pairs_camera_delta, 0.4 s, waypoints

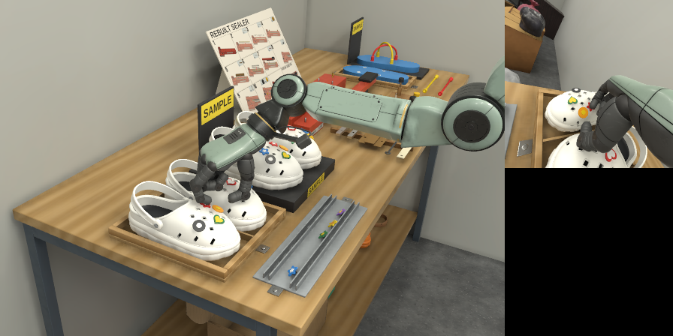R -69 71 1094, -20 89 40, -89 1 -46, 20, tips 22 29 129, 22 84 133, 8 52 89, -14 49 80. Base. Camera 644, 2 -88 -47

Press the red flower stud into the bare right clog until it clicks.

position x=+5 y=-10 z=-5 rotation rx=+0.7 ry=+0.8 rz=-0.7 grip=+1 thumb thumb_x=+0 thumb_y=+0 thumb_z=+0 index index_x=+0 index_y=+1 index_z=+3 middle middle_x=+0 middle_y=+0 middle_z=+0 ring ring_x=+0 ring_y=+0 ring_z=+0
